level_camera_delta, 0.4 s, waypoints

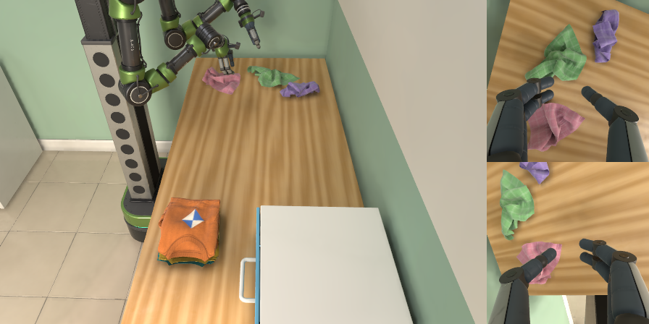R -65 796 1487, 29 94 18, -19 24 -95, 35, tips 0 -26 145, 12 25 146, -12 26 146. L 55 777 1692, 37 93 -1, 15 -7 -99, 41, tips 0 30 146, 12 -29 146, -12 -29 147. Base. Camera 1765, -1 67 74, 100 1 0

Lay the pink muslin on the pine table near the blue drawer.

R496531538491483507501t500499500i500500500m500500501 L459535527497488513487t500495500i500504500m500504500
